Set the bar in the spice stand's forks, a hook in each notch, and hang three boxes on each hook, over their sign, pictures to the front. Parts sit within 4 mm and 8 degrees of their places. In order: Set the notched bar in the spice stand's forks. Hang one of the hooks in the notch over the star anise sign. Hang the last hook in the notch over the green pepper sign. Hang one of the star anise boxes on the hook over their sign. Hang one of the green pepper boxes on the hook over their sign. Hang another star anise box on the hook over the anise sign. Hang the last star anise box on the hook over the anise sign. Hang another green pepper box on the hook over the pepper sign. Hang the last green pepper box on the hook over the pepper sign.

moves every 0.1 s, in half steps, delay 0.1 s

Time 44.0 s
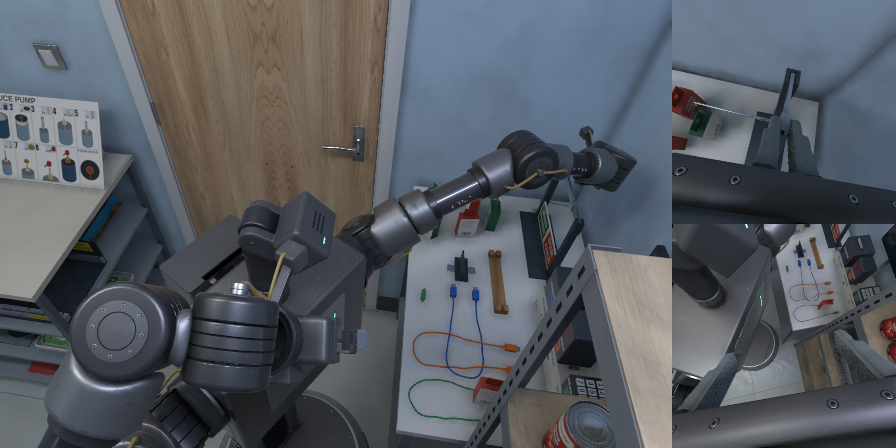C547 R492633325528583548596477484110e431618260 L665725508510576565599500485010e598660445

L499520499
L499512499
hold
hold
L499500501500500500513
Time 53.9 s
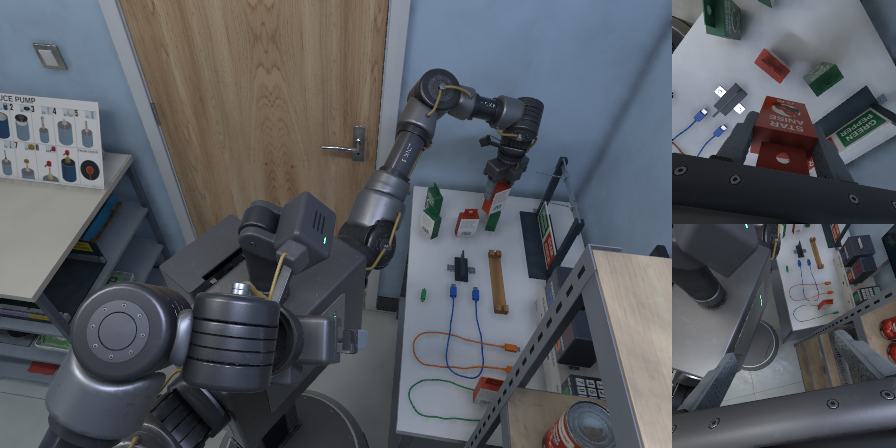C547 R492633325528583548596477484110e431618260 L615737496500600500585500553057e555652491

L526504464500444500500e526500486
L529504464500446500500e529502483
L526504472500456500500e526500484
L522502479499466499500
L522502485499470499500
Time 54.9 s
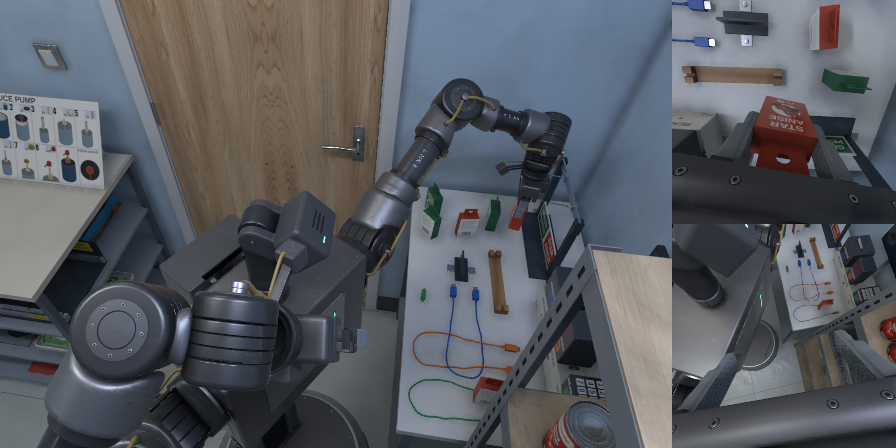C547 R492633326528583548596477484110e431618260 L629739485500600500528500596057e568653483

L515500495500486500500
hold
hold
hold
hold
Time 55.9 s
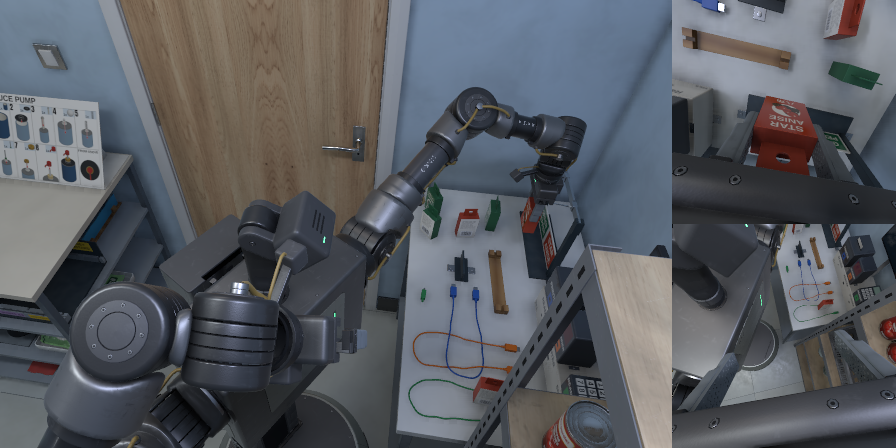C547 R492633325528583548596477484110e431618260 L637740483501600500515500599057e575656478

L562506489
L560508488
L555508491
L541508494
L528506496
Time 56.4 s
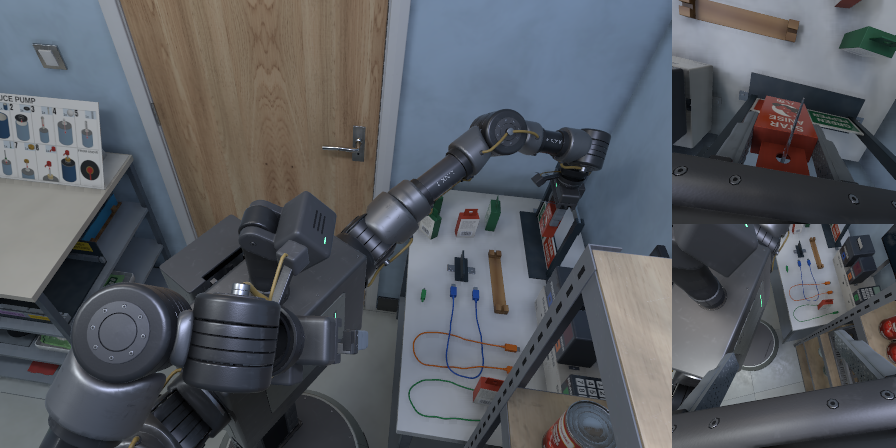C547 R493633325528583548596477484110e431618260 L651741480500600500515500599057e589660465

L516502498
L506500500
hold
hold
hold
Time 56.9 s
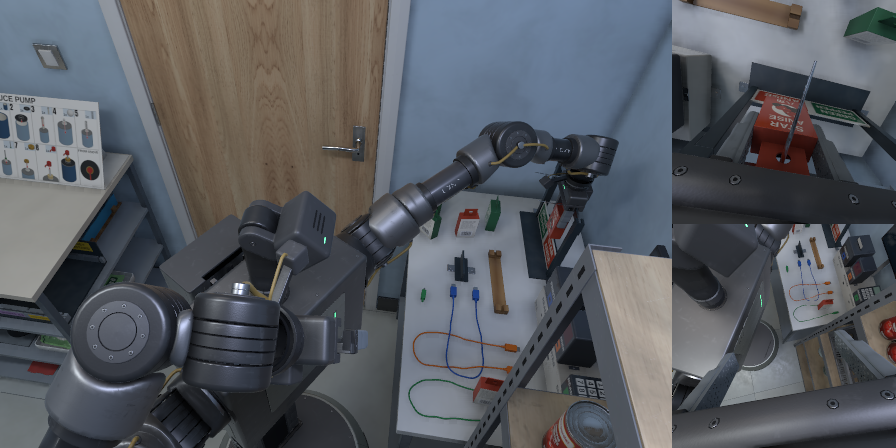C547 R492633325528583548596477484110e431618260 L655742480501600500515500599057e592662461

L500500500500500500517
hold
hold
hold
hold
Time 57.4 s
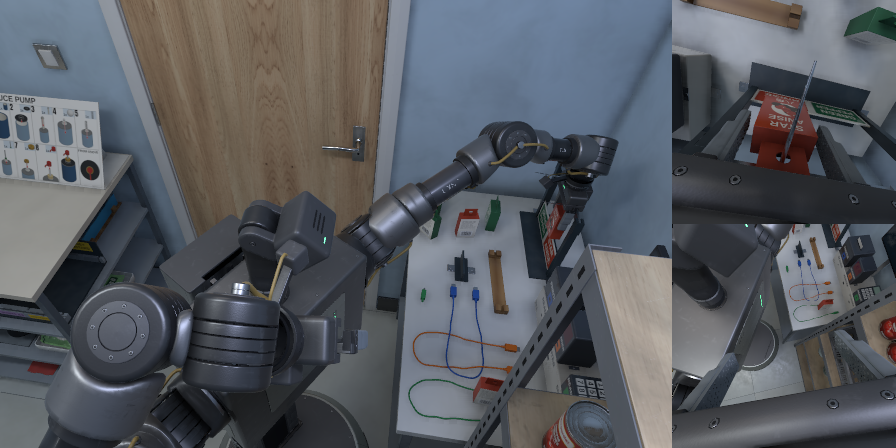C547 R492633325528583548596477484110e431618260 L655742480501600500515500599074e592662461

hold
L499496499
L497478500
L494456500
L479432505501496501500
L455418510502490504500
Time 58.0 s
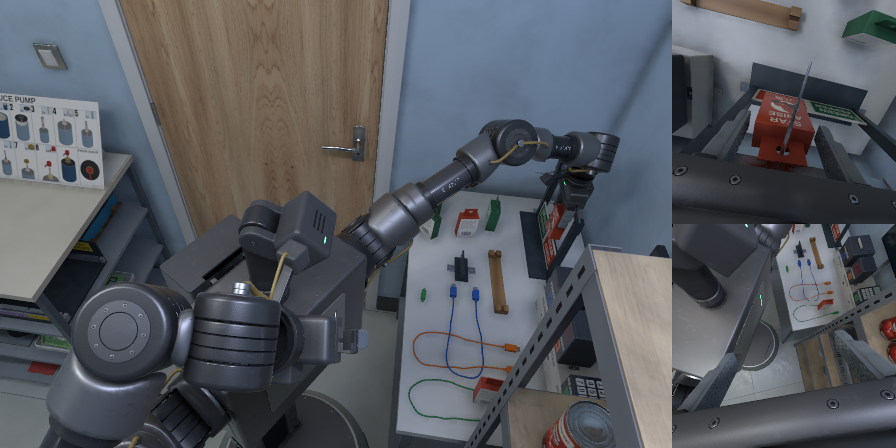C547 R493633325528583548596477484110e431618260 L655739480501600500515500599074e591660460

L430420519502484510500
L415432527502482513500e451438517
L415454530500482514500e447440516
L425472528500482511500e455454518
L443486523499486510500e468476517
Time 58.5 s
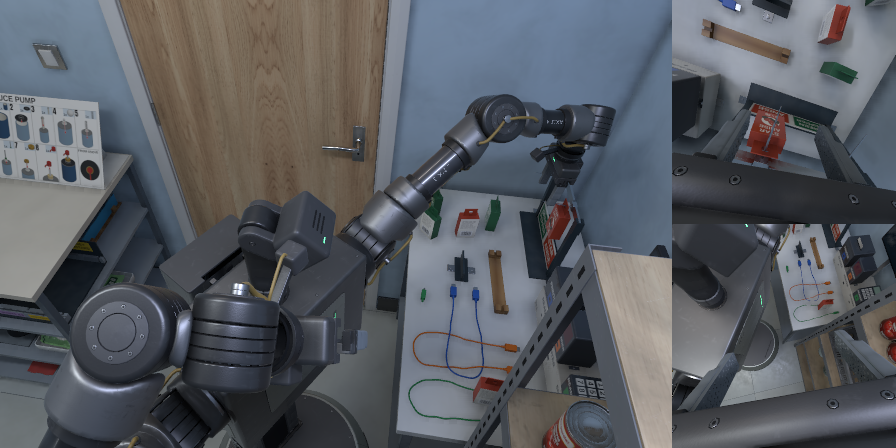C547 R492633325528583548596477484110e432618260 L639721485494600501503500600074e581646463

L455494518500490508500e478482509
L446502523499486510500e472484515
L425506534499480513500e463486528
L407516544498476514500e457488537
L401526550498474517500e457498540
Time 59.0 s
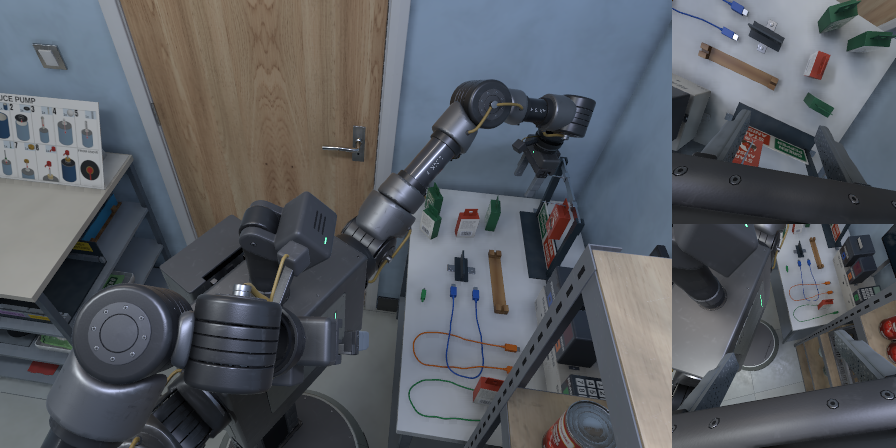C547 R493633325528583548596477484110e432618260 L621720492485599498488500599074e570640470

L400540551498472517500e463510545
L405548548496472519500e469516542
L411558545495472517500e472522542
L414564542495472517500e475532545
L422568537495476514500e475540548
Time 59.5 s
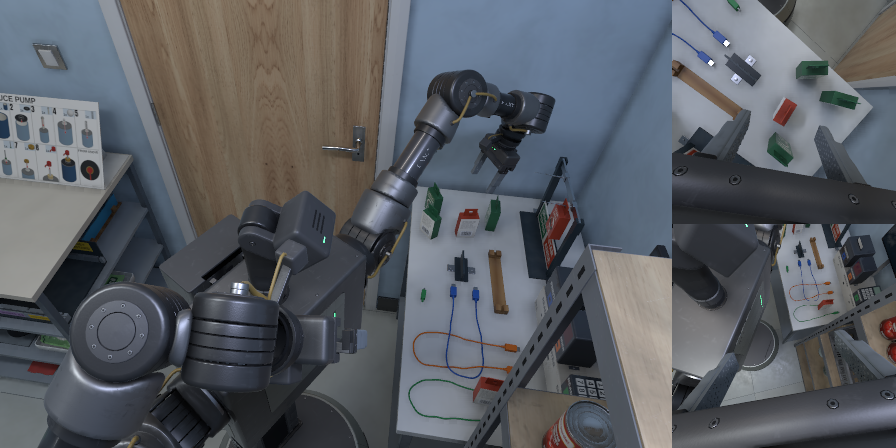C547 R492633325528583548596477484110e431618260 L600730503474596490466500594074e563643479

L430566531496478513500e479542543
L448554520497484509500e486534533
L465540511497490506500
L473536508499492504500
L473540505499492504500
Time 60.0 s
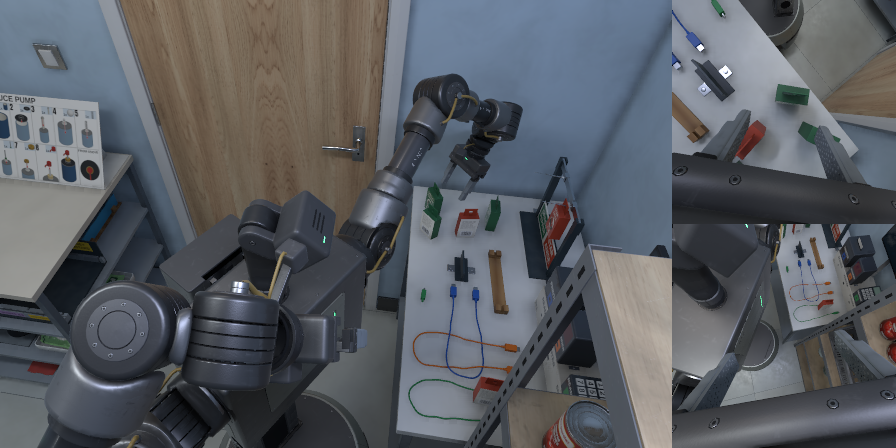C547 R492633326528583548596477484110e431618260 L584746510467593481451500587074e558653490

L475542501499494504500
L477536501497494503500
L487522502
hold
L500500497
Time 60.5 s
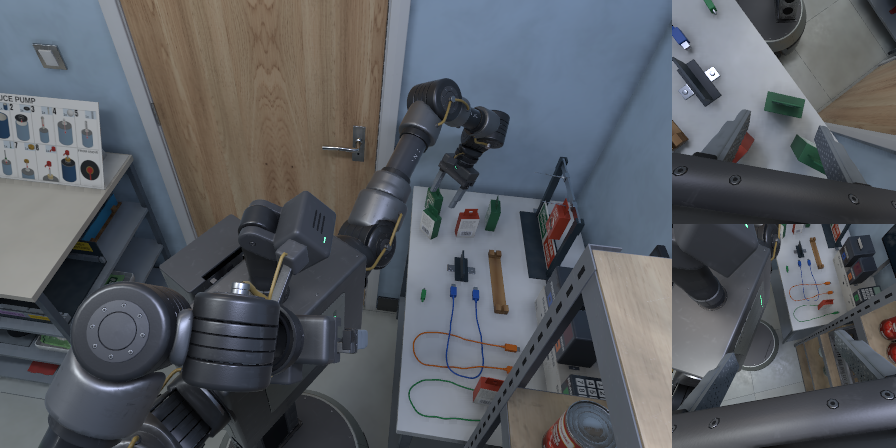C547 R492633326528583548596477484110e431618260 L579754510466591478446500584074e556657493

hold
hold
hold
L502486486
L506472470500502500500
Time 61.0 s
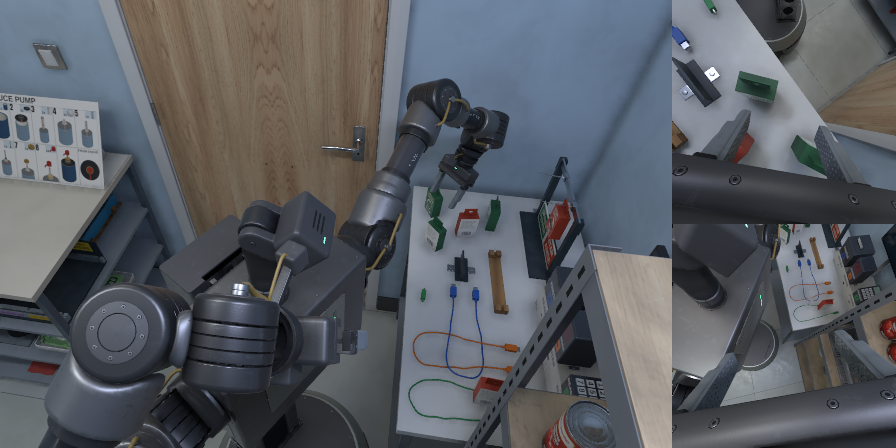C547 R492633325528583548596477484110e431618260 L579754510466591478446500584074e555656493

L513462460
L513466463
L510490474500502500500
L504516487
L497534494
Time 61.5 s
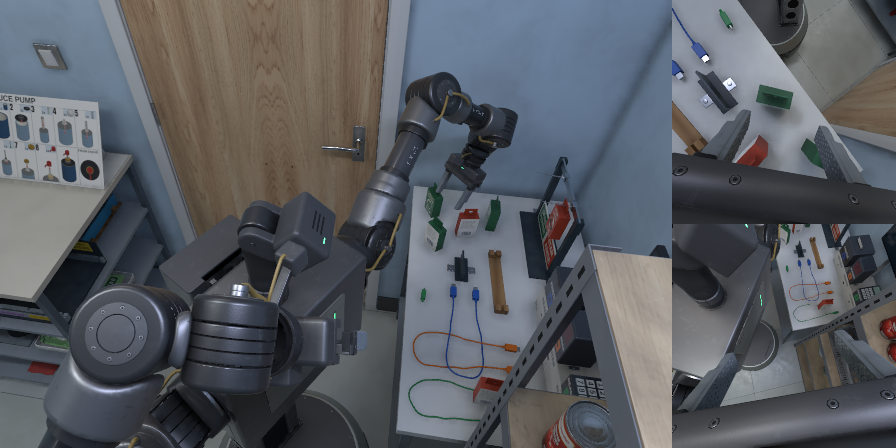C547 R492633325528583548596477484110e431618260 L581748502466592479448500585074e555653492

L491536497
L491524497
hold
hold
hold
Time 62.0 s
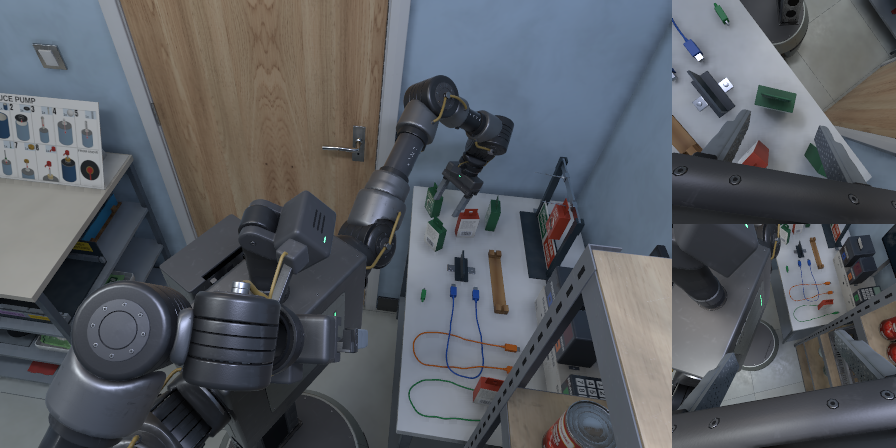C547 R492633325528583548596477484110e431618260 L580754501465591479448500585074e554656494

L500500500
L501492496
L504476487
L506470481
L506482481
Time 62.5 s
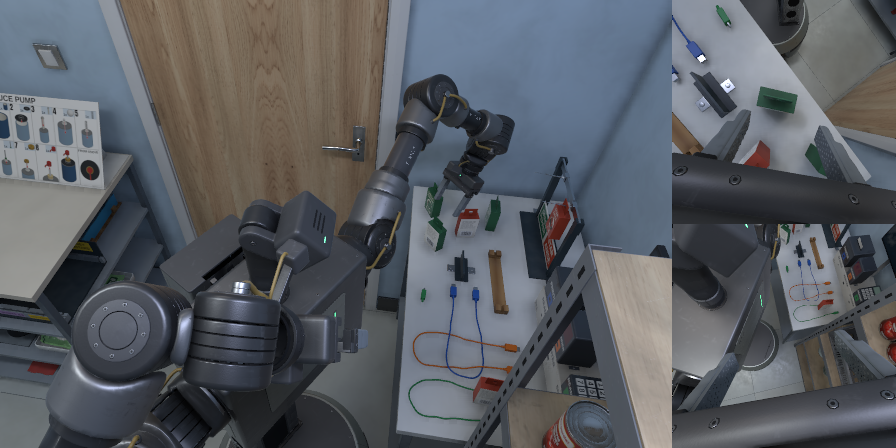C547 R493633326528583548596477484110e431618260 L580752501465591479448500585074e553654493

L504504487
L498524493
L496530496
hold
hold
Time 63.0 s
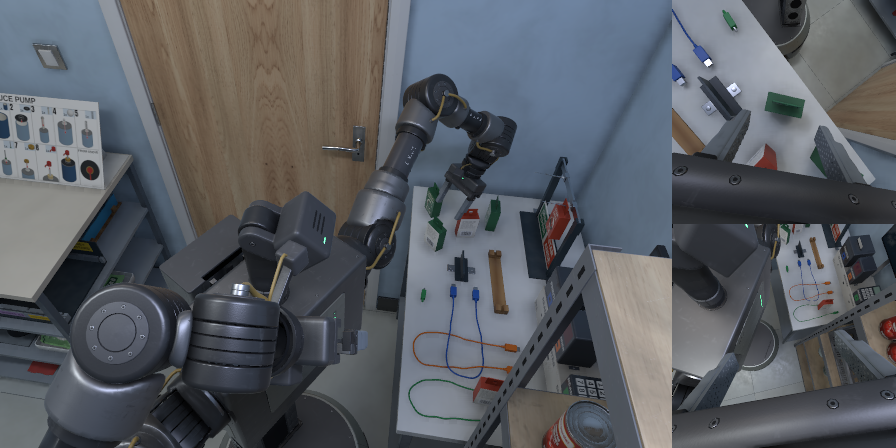C547 R493633326528583548596477484110e431618260 L581754497465591479448500585074e553656494

L499498499500502500500
hold
hold
L491520497
L484542493
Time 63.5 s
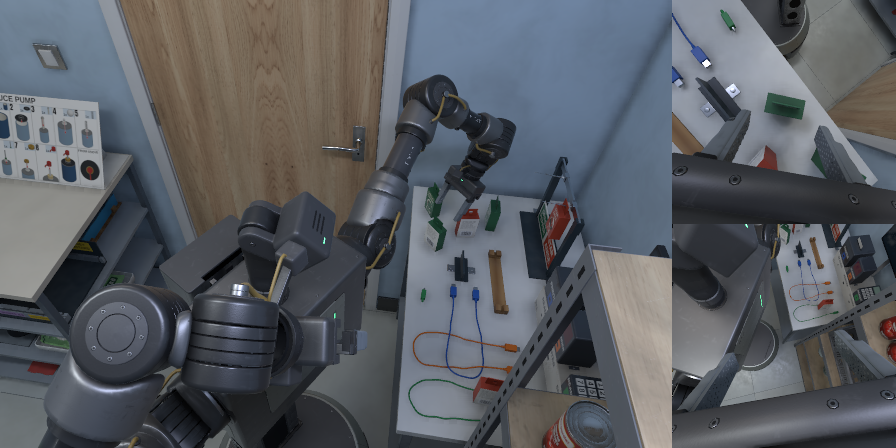C547 R492633325528583548596477484110e431618260 L581754497465591479449500586074e553656494

L474562487
L473568485500498500500
L475558485
L485540489500500500497
L493518496
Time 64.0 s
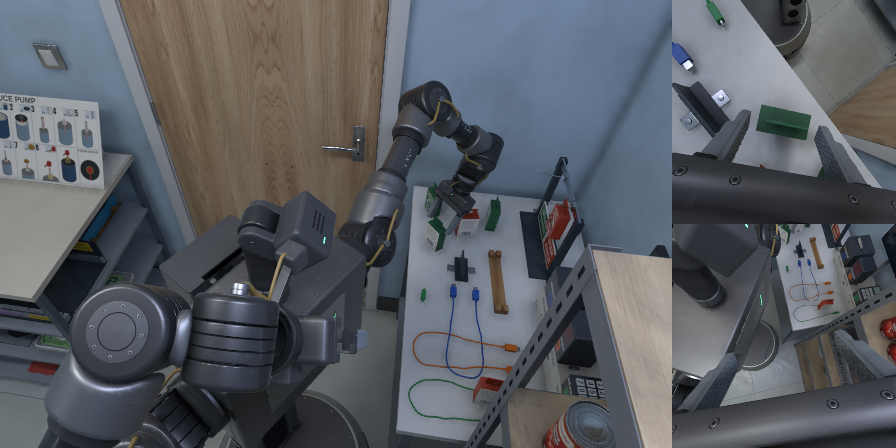C547 R492633325528583548596477484110e431618260 L575768494465591479448500585074e552663498

hold
hold
L500500500500500500497
L500500500
L500500500500500500497
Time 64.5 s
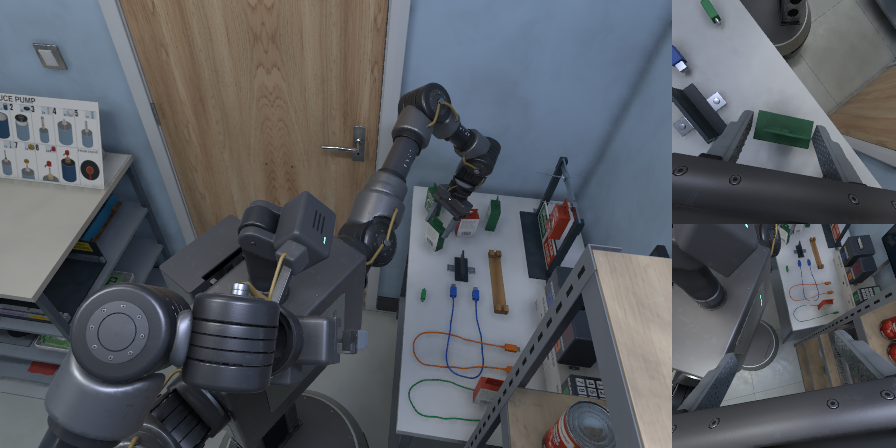C547 R492633325528583548596477484110e431618260 L574770494465591479448500586068e552664498

hold
L500500500500500500497
hold
L500500500500500500497
hold
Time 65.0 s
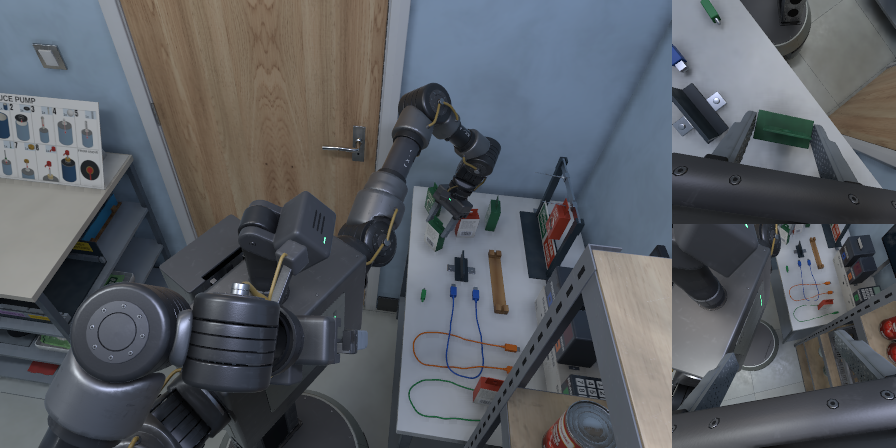C547 R492633325528583548596477484110e431618260 L574770494465591479448500586062e552664498

L500498500500500500497
hold
L499500499500500500497
L499500499
L500496500
L500482500500504500500
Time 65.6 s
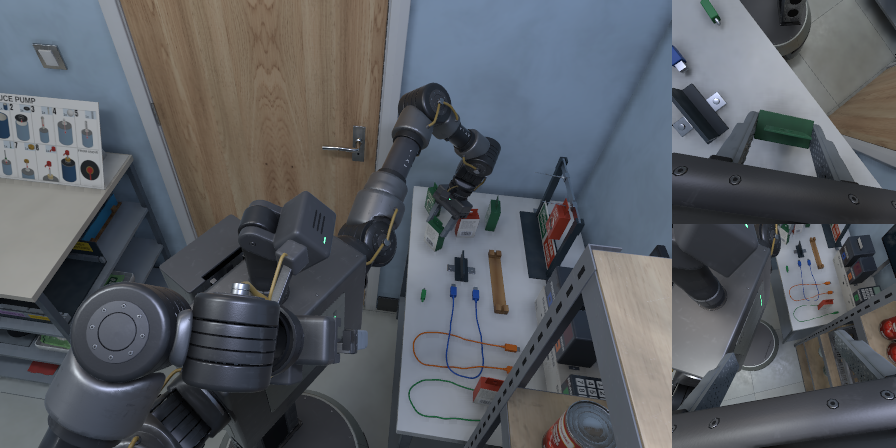C547 R492633325528583548596477484110e431618260 L574770494465591479448500586057e552664498

L501466501500510500500
L500454503500524500500
L500448506500540500500
L502444507500554500500
L506440511500564500500
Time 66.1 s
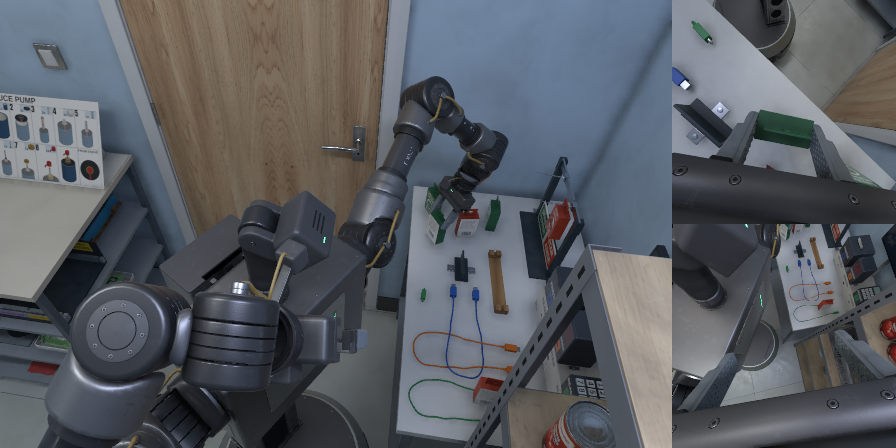C547 R492633325528583548596477484110e431618260 L575760495462591486467500594057e552658495

L509440514500568500500
L510444515500568500500
L515450516500568500500
L518452519500570500500
L522458521500570500500e506454462
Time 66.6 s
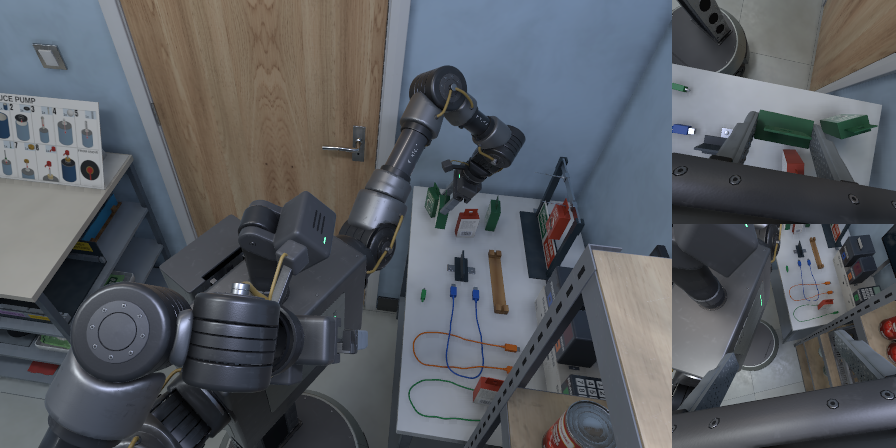C547 R492633325528583548596477484110e431618260 L578745499461591512530500595057e555643485

L528460520500568500500
L528468520500562500500
L526474516500556500500
L520482513500544500500
L519486512500534500500
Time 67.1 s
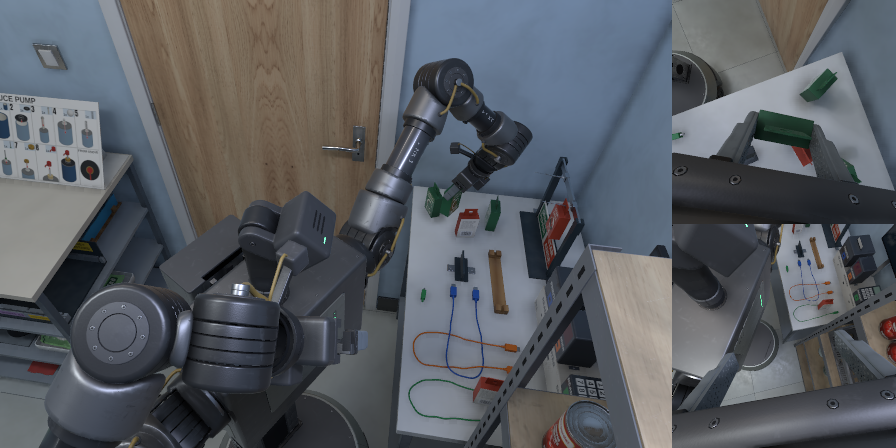C547 R492633325528583548596477484110e431618260 L584738503471591529571500570057e555636479

L522486515500538500500
L529486516500548500500
L537484519501560499500
L542484520501566499500
L545486520500568500500
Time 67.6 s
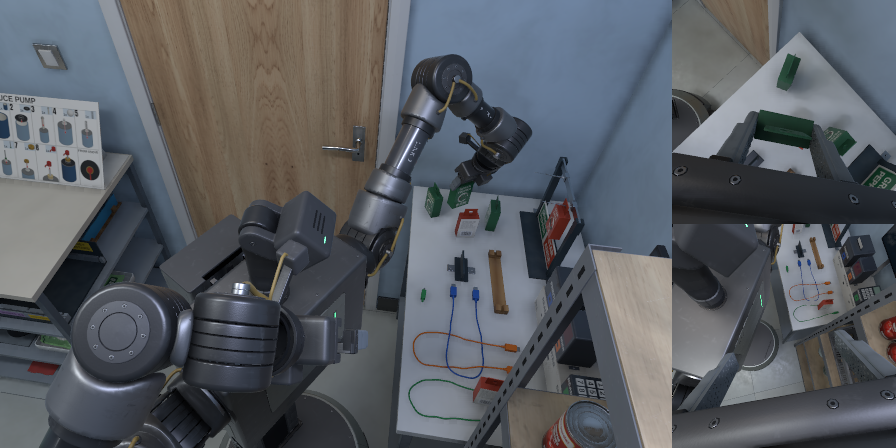C547 R493633325528583548596477484110e431618260 L591735507485591538593500536057e553633477

L546490518500568500500
L547494517500570500500
L549496515499570499500
L547496514499568499500
L549496513501570499500
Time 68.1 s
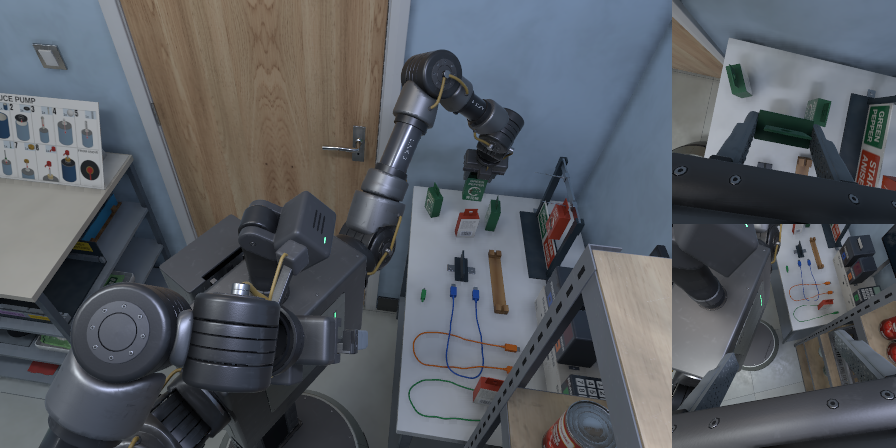C547 R493633325528583548596477484110e431618260 L603733512509592539597500478057e548631479

L550498511501570499500
L551500510500570500500
L553502505500570500500
L554504504500570500500e498516514
L552504503500566500500
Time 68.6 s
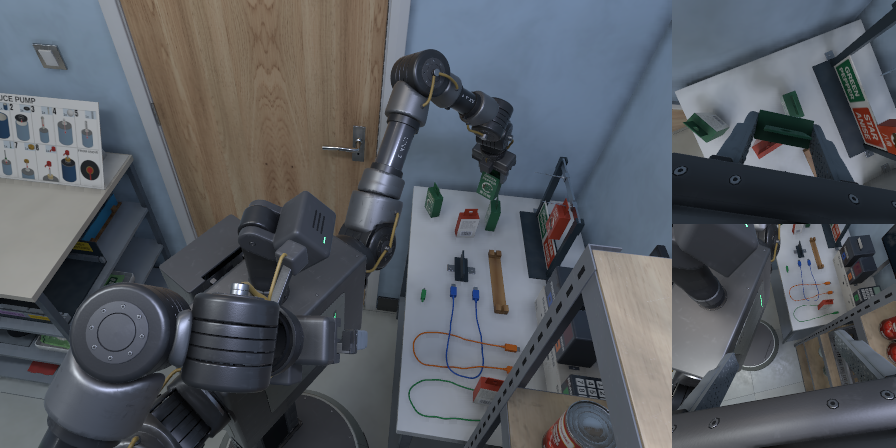C547 R492633325528583548596477484110e431618260 L615733514530591527567500426057e543634484

L548502501500562500500
L540500499500550497500
L531502499501538499500
L530500498500534500500
L535500497500538500500
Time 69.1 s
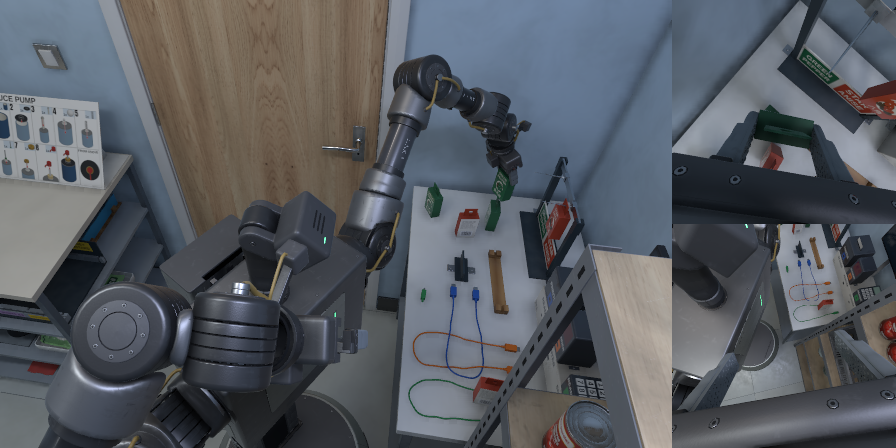C547 R492633325528583548596477484110e431618260 L626734515539591512529500404057e545639486

L547502494499548499500
L555502491500556500500
L548504493500548500500
L535502495501534499500
L518500495500516497500
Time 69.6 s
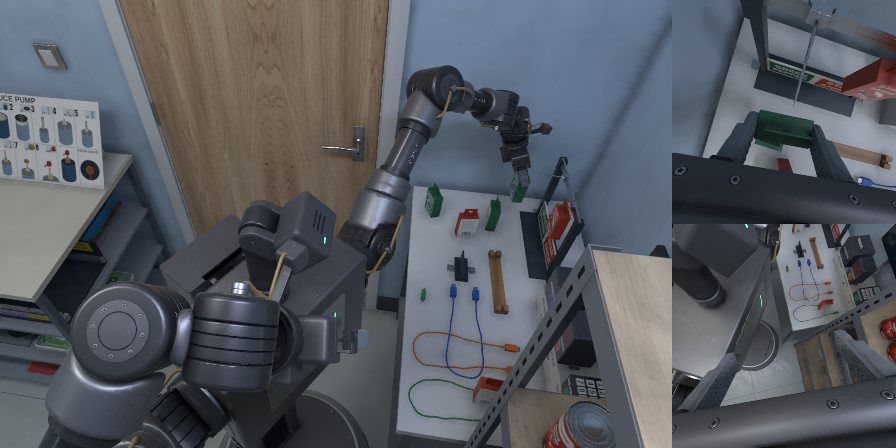C547 R493633325528583548596477484110e431618260 L638735513540591495487500401057e555646487

hold
L499496499
L497498500500500500500
hold
hold
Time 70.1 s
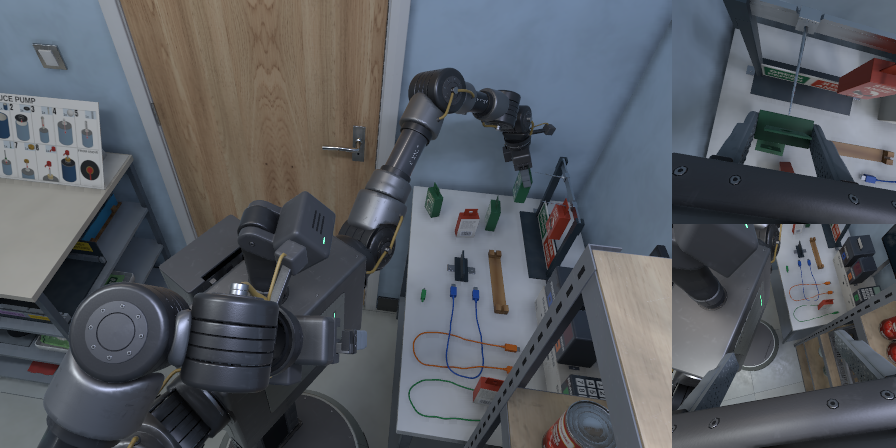C547 R492633325528583548596477484110e431618260 L638734513540591494485500401057e555646487

L513500498
L524500495
L537502493
L542506493
L554508493
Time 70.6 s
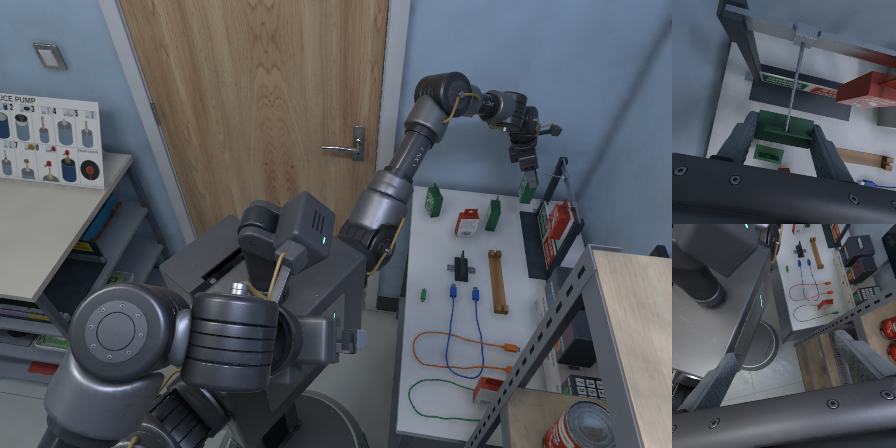C547 R492633325528583548596477484110e431618260 L645735512540591494485500401057e561649486

L561510491
L563510491
L558508491
L546506491
L531506493
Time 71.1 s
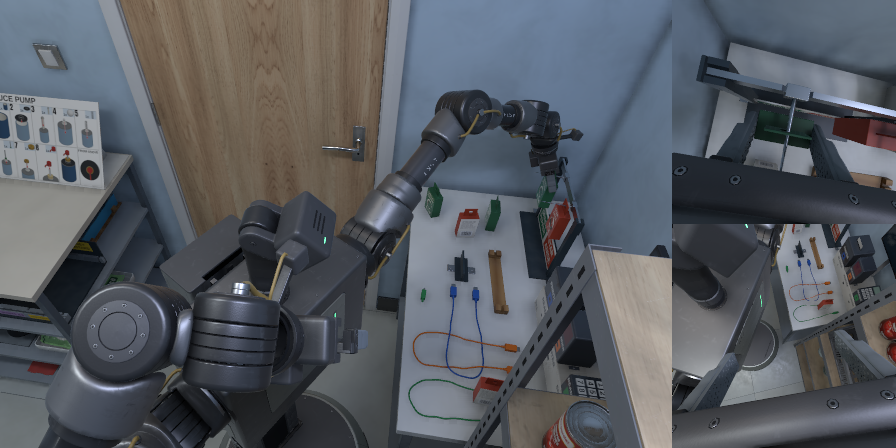C547 R493633325528583548596477484110e431618260 L658737510540591494485500401057e571656482

L516504498
hold
hold
hold
hold
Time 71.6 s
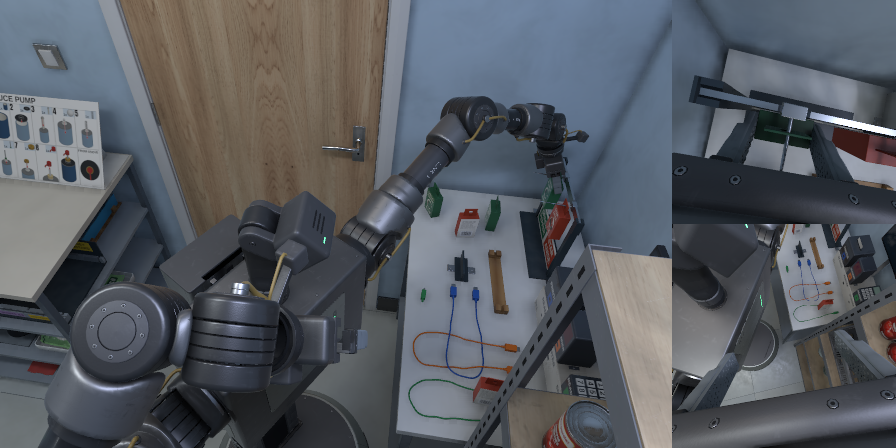C547 R492633325528583548596477484110e431618260 L661738510540591494485500401057e575660481

L499498499500500500490
L497498500500500500517
hold
L497500500
hold
L497498500
